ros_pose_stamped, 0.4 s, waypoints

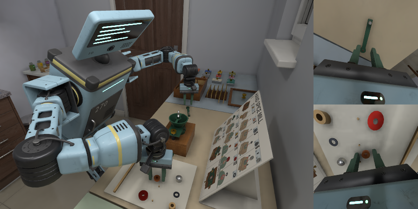R 508 -243 26, 0 0 -100, -96 -26 0, 38. L 472 320 59, 0 0 -100, -94 -34 0, 30. Base. Camera 704 -645 577, -37 80 -48, 91 41 -3
right_pose: {position: {x: 0.5082, y: -0.2433, z: 0.0262}, orientation: {x: -0.795, y: 0.606, z: 0.001, w: 0.000}}
right_gripper: {position: 0.0382}
left_pose: {position: {x: 0.4725, y: 0.3200, z: 0.0588}, orientation: {x: -0.818, y: 0.575, z: -0.001, w: 0.000}}
left_gripper: {position: 0.0304}
base: {forward: 0.0000, left: 0.0000, turn_left: 0.000}

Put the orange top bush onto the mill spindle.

right_pose: {position: {x: 0.5082, y: -0.2434, z: 0.0265}, orientation: {x: -0.795, y: 0.606, z: 0.001, w: 0.000}}
right_gripper: {position: 0.0128}
